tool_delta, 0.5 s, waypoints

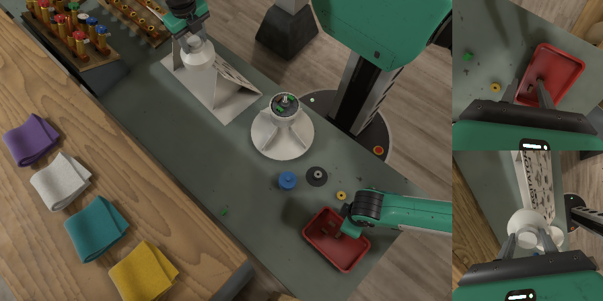R -169 713 634, 1 100 0, 78 -1 63, 51. L 252 1011 177, 0 100 0, -53 0 -85, 42. Camera 1076, -10 92 39, 99 11 0

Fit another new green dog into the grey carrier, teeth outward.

R499500499500500500490 L520375511501500417500
